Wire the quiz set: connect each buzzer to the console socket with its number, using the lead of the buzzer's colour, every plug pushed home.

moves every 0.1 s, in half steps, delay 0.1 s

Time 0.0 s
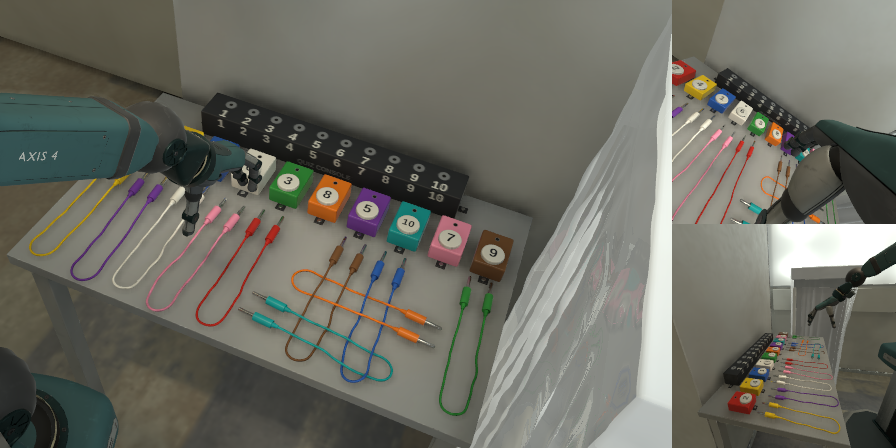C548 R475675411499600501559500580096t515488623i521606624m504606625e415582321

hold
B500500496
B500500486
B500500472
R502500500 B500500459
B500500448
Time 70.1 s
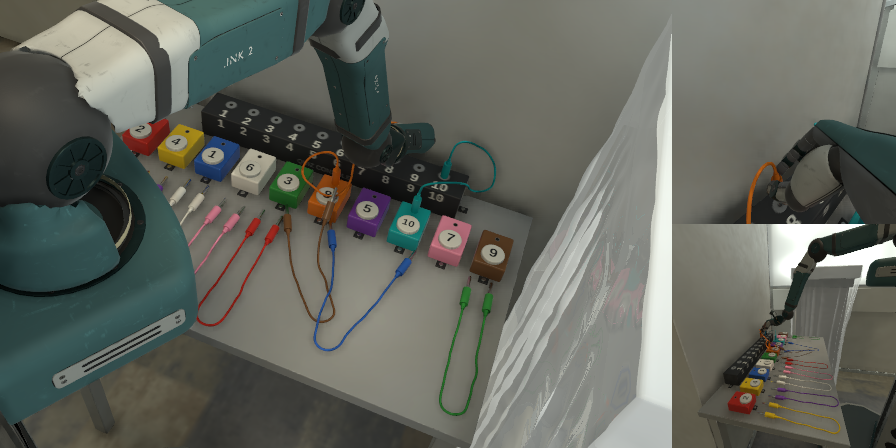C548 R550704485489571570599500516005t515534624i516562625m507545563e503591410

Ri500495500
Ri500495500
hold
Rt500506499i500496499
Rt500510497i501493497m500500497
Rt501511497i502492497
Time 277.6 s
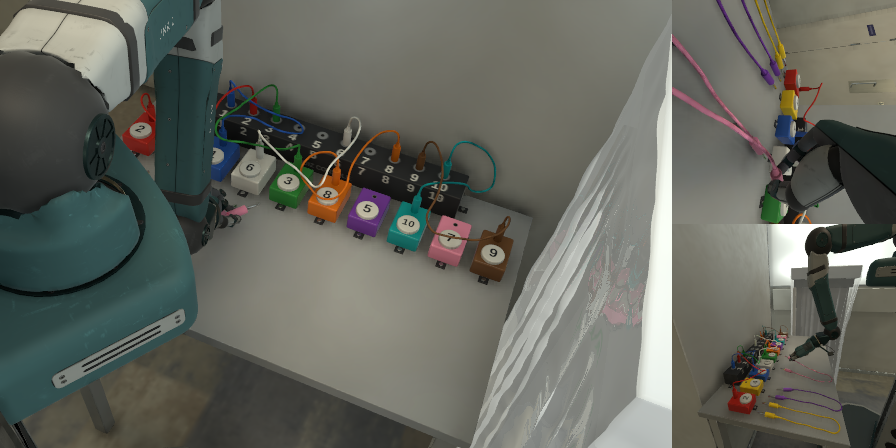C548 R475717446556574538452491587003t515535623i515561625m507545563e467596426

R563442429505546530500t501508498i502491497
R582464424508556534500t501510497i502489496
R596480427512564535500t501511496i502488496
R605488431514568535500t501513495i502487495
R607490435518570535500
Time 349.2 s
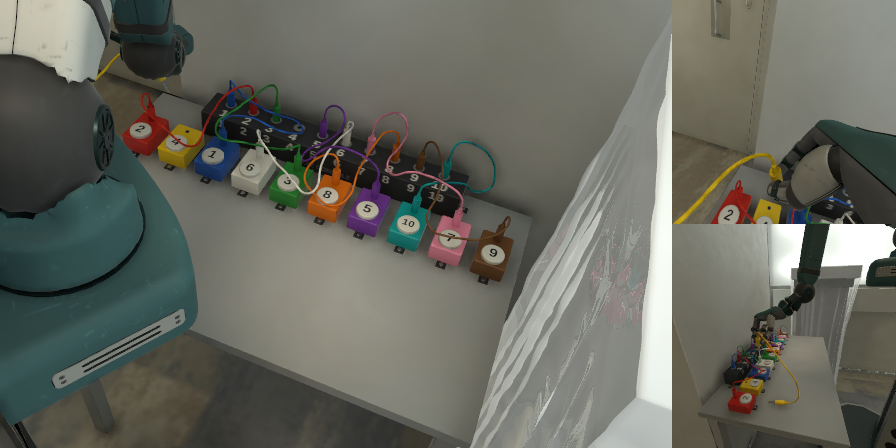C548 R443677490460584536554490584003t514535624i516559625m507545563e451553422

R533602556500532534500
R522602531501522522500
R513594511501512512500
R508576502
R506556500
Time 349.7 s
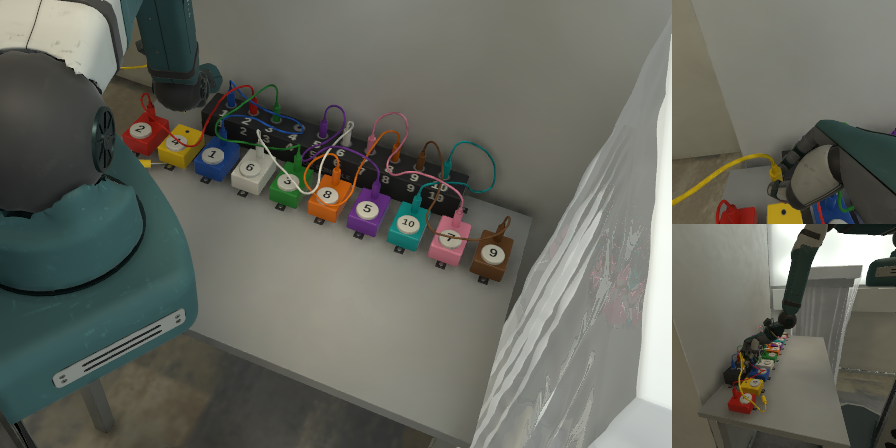C548 R448702503449573546573508568003t514535624i516559625m507545563e455581428

R504530498
Rt501514495i502486495
Rt501509497i502491497m500500499
Rt500507498i501493498
Rt501507498
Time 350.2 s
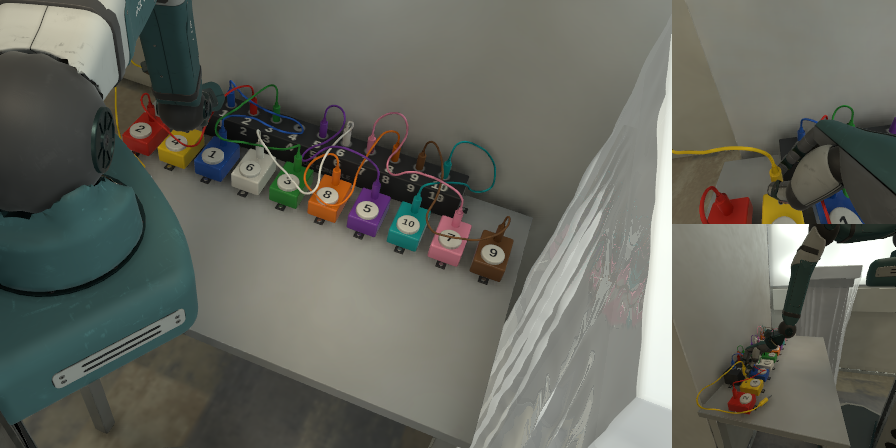C548 R449709503449572546573508568003t513534624i516559625m507545563e455588428

Rm500500501
R500500500
R500504500502500500500
R502508500504502502500
R502510500
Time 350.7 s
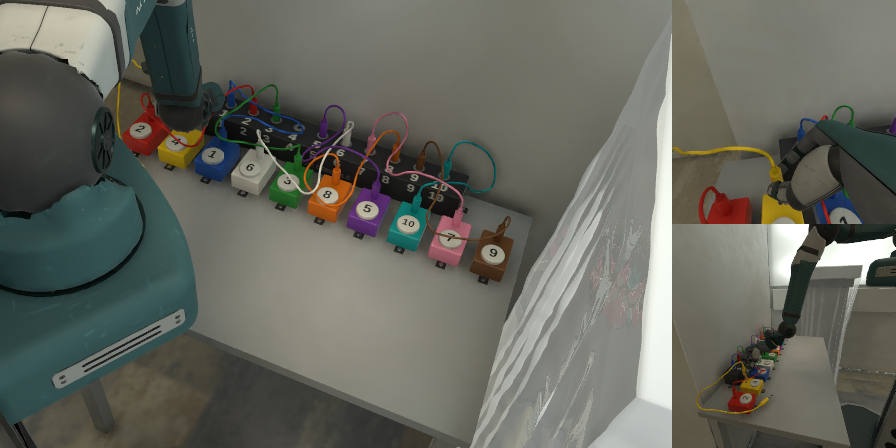C548 R449710503449572547573508568003t513534624i516559625m507545563e455589428

R500510500
R500512500
R500512500t502508498
R500508500
R500502500
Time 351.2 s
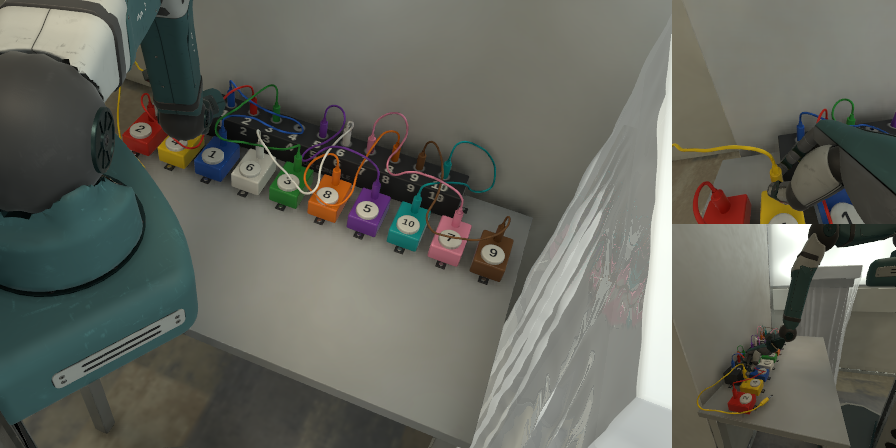C548 R449713503449571548574508567003t513534624i516559625m507545563e455592428

hold
hold
R500500498502500500500t502510497i501491497
R500502498504500500500t502511497i502489497
R500508498504500500500t502512496i502488496
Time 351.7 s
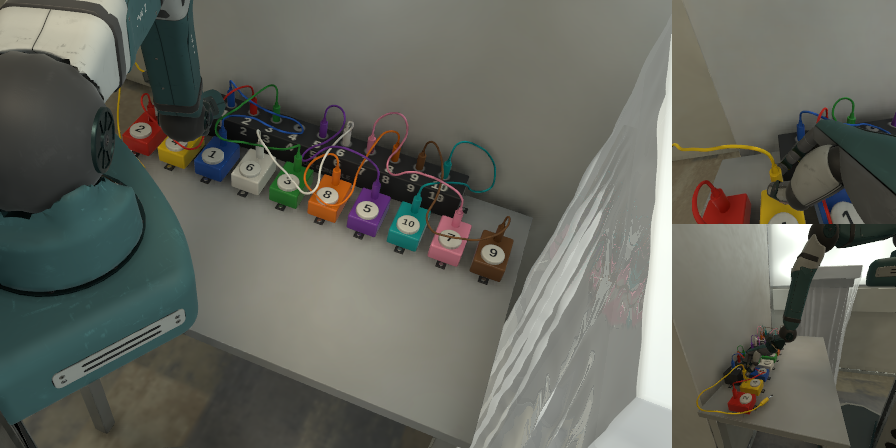C548 R449713503449571548574507567003t514534624i516559625m507545563e455593428

R502512498
R502514498m500500499
R500512500t502513496i502487495
R500510500t502516495i502485494
Rt502518494i503483493
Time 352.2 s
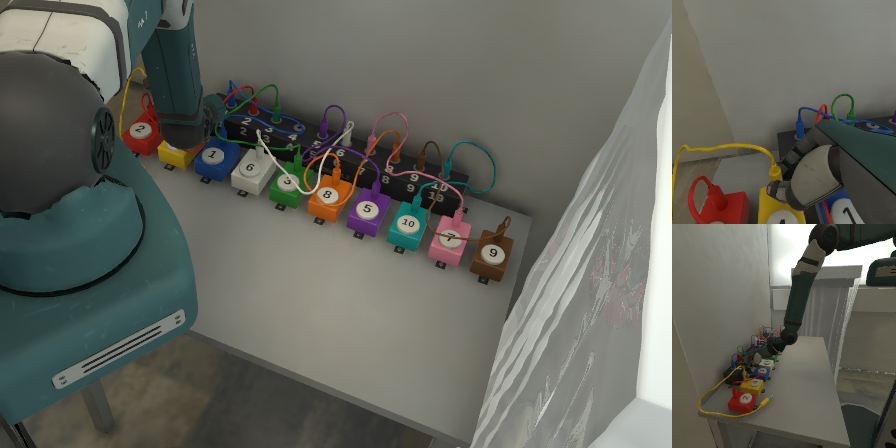C548 R449715503449570550574506567003t515534624i516558625m507545563e455596428

Rt502521493i503481493
Rt503523491i504479491
Rt503525490i505476490
hold
Rt503524491i505477490m500500501
Rt502516494i503485494m500500502
Rt501503498i501498498m500499507
Rt500496500i499505500
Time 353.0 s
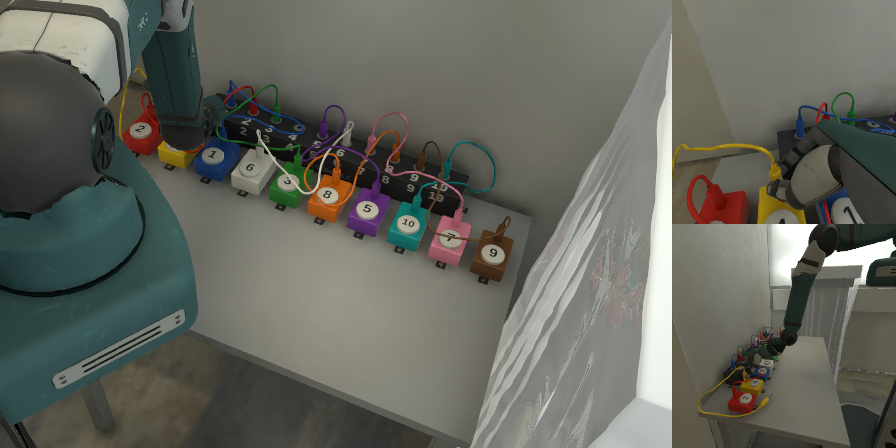C548 R449716503449570550574506567002t515535624i516558625m507545563e455597427

Rt500496500i499505500
Rt500496501i499505501m499500502
R500496500i500502500m499500502
R500484498502498496500t500499500
R498476498506496494500i500499500m500500502
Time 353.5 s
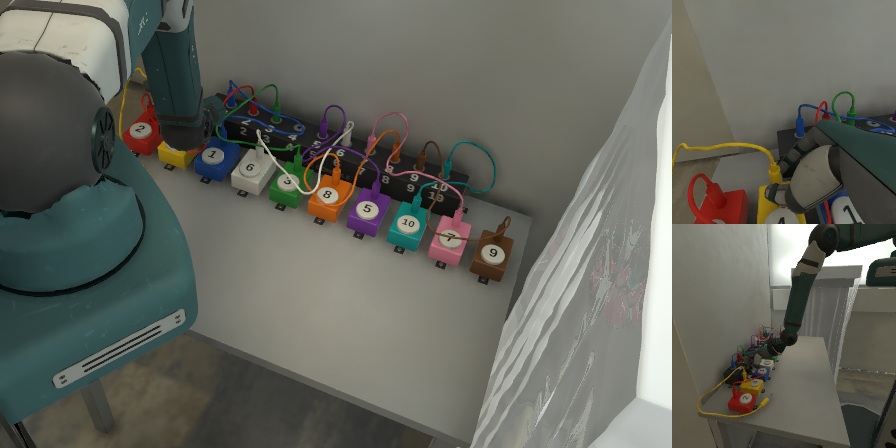C548 R449716503449570550574506567010t515530625i515564626m506544570e455596427

R498472500506496494500t500501500m500500502
R498476500504496496500m500500502
R500486500m500500502
Rm500500502
R500500500502500500500
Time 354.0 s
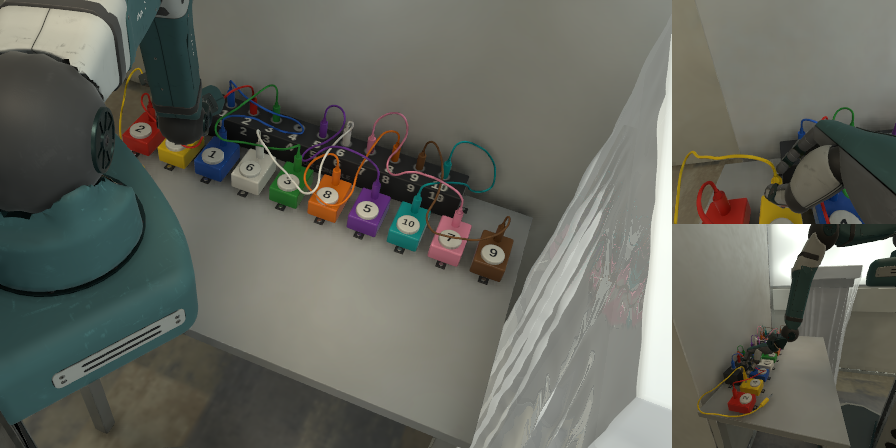C548 R449710503451571551572500570009t515530625i515563626m506544573e455591428

hold
R498500500500500500500
hold
hold
Rt500506500i500495500
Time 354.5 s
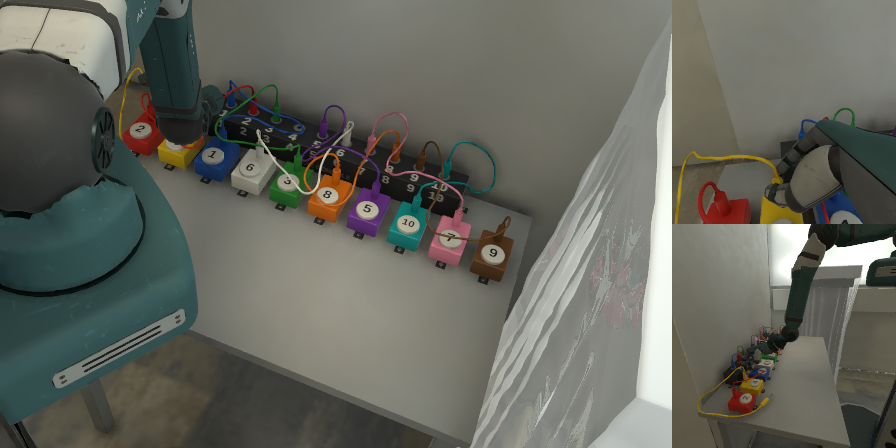C548 R449710503450570551571500570008t515530625i515563626m506544574e455592428

hold
Rt500506500i501494500
Rt500505500i501494500
Rt500505500i501494500
hold
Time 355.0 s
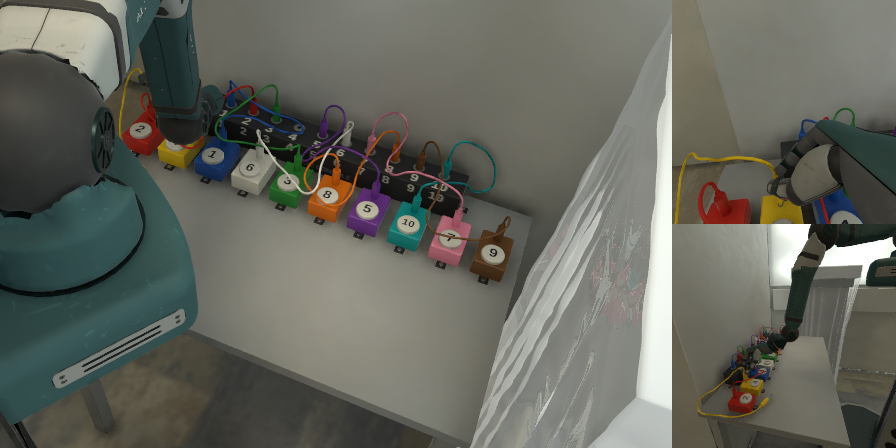C548 R449710503450570551571500570000t515537625i516557626m506544574e455592428

Rt500505498i500495498
Rt501511496i502489496m500500497
Rt501517494i503483494
Rm500500497
Rm500500497
Rm500500497
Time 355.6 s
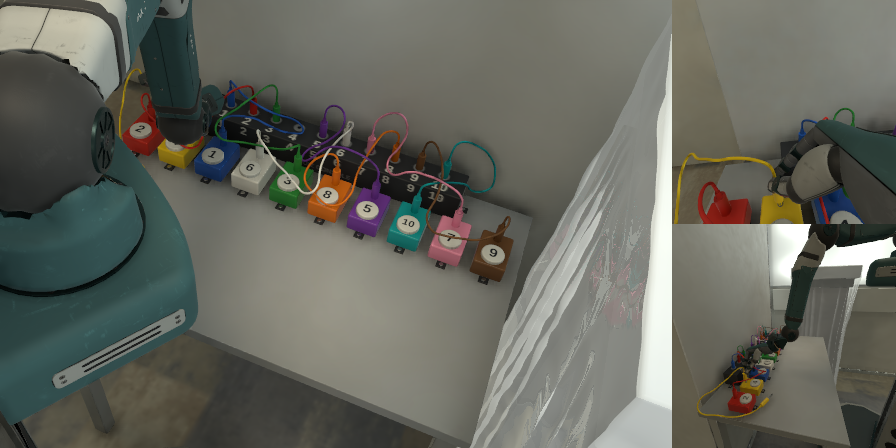C548 R449710503450570551572500570000t515539625i517555626m506544570e455592428

R500502500m500500497
R500510498
R500518498m500500497
R500524498
R500530498
R498534498m500500497
